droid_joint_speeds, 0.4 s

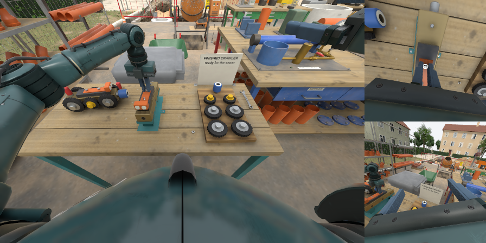R joints 19 71 22 139 -113 55 11, 431 -276 1252, 93 35 -7, 35 -86 36, 110. L joints 87 24 -79 64 83 -97 -145, 584 167 963, 0 0 -100, -6 -100 0, 12. Torso joints 373. Base. Head 0 50. Camera 106 0 1297, 64 0 -77, 0 -100 0

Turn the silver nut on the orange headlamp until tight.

[0.01, 0.01, 0.00, -0.01, 0.01, 0.00, 0.00, 0.00, 0.05, 0.00, -0.08, 0.00, 0.06, 0.03, -0.84, 0.79, -0.004, 0.000, 0.000, 0.000, 0.00, 0.00]
